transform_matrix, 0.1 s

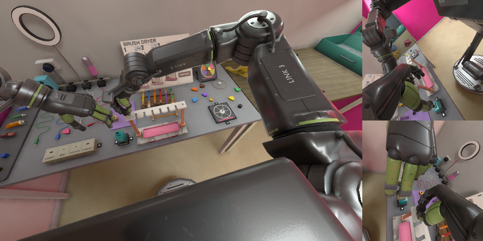R 440 119 239, -8 6 -99, 62 78 0, 17, tips 15 31 124, 24 62 125, 6 64 125, -10 43 56, -22 42 51. L 366 197 282, 1 0 -100, 4 100 0, 70, tips 15 -4 124, 24 -89 125, 7 -90 125, -10 -40 66, -22 -39 59. Base. Head -16 56. Camera 91 -17 625, 53 -15 -83, -27 -96 0
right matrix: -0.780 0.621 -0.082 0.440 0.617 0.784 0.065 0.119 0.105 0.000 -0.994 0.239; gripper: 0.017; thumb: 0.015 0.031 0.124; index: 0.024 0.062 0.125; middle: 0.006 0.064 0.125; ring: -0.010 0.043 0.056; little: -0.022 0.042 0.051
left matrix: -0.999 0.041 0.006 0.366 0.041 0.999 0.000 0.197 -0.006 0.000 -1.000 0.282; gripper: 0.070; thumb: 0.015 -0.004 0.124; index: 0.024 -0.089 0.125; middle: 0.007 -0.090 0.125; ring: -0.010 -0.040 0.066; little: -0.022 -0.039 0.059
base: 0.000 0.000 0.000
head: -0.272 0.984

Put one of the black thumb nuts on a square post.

right matrix: -0.780 0.620 -0.083 0.440 0.617 0.784 0.065 0.119 0.105 0.000 -0.994 0.237; gripper: 0.002; thumb: 0.015 0.043 0.120; index: 0.023 0.059 0.124; middle: 0.006 0.055 0.121; ring: -0.011 0.043 0.056; little: -0.021 0.041 0.051
left matrix: -0.999 0.041 0.006 0.366 0.041 0.999 0.000 0.197 -0.006 0.001 -1.000 0.282; thumb: 0.015 -0.005 0.124; index: 0.024 -0.090 0.125; little: -0.022 -0.040 0.059
